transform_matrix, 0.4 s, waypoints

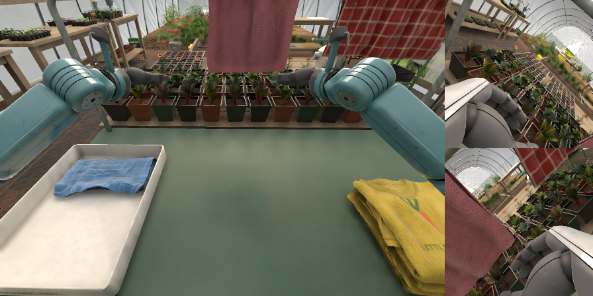R 724 -161 267, 60 77 -22, 72 -64 -27, 32, tips 15 23 124, 21 70 126, 4 71 125. L 722 168 269, 61 -76 -22, -72 -65 26, 32, tips 15 -23 125, 21 -70 125, 4 -71 125. Base. Head 0 40. Camera 205 -2 453, 77 0 -64, 0 -100 0
right matrix: 0.347 0.722 0.598 0.724 0.000 -0.638 0.770 -0.161 0.938 -0.268 -0.222 0.267; gripper: 0.032; thumb: 0.015 0.023 0.124; index: 0.021 0.070 0.126; middle: 0.004 0.071 0.125
left matrix: 0.342 -0.717 0.608 0.722 -0.002 -0.647 -0.762 0.168 0.940 0.259 -0.223 0.269; gripper: 0.032; thumb: 0.015 -0.023 0.125; index: 0.021 -0.070 0.125; middle: 0.004 -0.071 0.125
base: 0.000 0.000 0.000
head: 0.000 0.699

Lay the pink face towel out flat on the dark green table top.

right matrix: 0.347 0.722 0.598 0.724 0.001 -0.638 0.770 -0.159 0.938 -0.266 -0.222 0.268
left matrix: 0.342 -0.717 0.608 0.722 0.000 -0.647 -0.763 0.169 0.940 0.260 -0.222 0.268
base: 0.009 -0.056 0.000
